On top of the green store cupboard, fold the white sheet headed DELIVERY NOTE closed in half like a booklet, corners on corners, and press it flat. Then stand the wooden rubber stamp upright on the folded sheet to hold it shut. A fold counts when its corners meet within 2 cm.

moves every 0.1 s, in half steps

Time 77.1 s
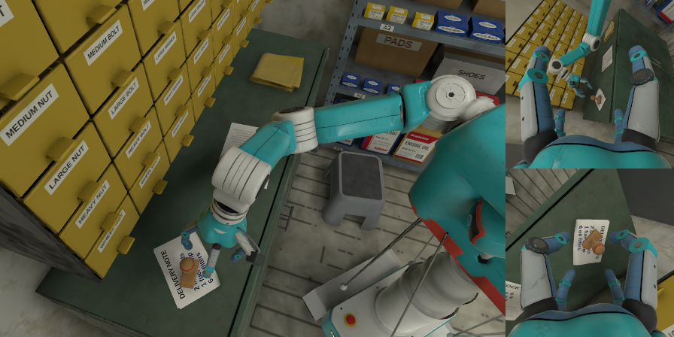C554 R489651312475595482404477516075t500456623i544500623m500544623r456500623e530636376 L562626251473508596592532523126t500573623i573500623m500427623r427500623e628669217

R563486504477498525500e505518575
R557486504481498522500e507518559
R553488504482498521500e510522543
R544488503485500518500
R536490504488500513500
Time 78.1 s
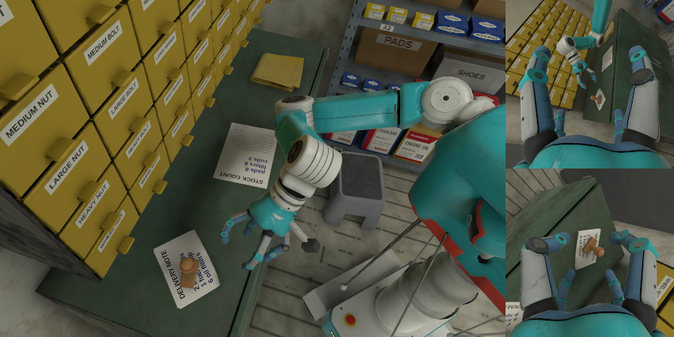C554 R504648312454582465411459522075t500456623i544500623m500544623r456500623e533643392 L562626251473508596592532523126t500573623i573500623m500427623r427500623e628669217

hold
hold
hold
hold
hold
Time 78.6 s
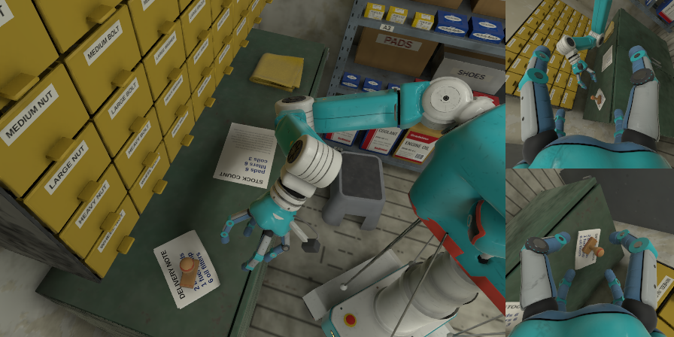C554 R504648312454582465411459521075t500456623i544500623m500544623r456500623e533643392 L562626251473508596592532523126t500573623i573500623m500427623r427500623e628669217

done
